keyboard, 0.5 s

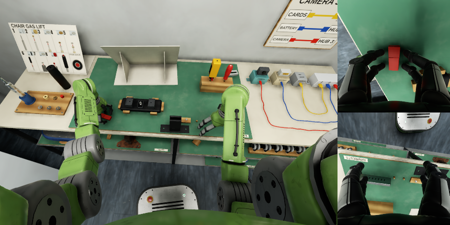R 221 676 304, 0 100 0, -99 0 -10, 126, tips 18 -74 147, 18 74 147, -18 74 147, -18 -74 147. L -363 788 434, 1 100 0, 34 0 94, 40, tips 18 28 147, 18 -28 147, -18 -28 147, -18 27 146. Base. Camera 817, 0 86 50, 100 0 0

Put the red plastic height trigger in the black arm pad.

L> x18 thumb 0 -8 0 index 0 8 0 middle 0 8 0 ring 0 -8 0
